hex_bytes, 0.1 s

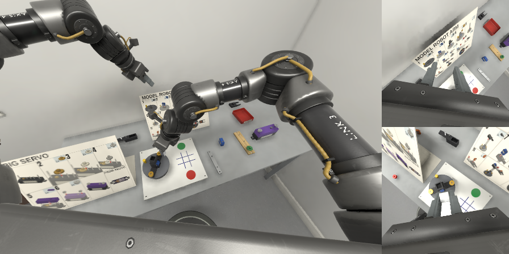R -132 465 296, -45 87 18, 37 -1 93, 19. L -202 317 541, 28 87 41, 82 0 -57, 40. Base. Head 5 50. Camera 723, 0 77 64, 100 0 0

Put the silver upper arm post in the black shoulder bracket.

8A77A08648537FD75FFD2800800800800800800A3E800800800800800
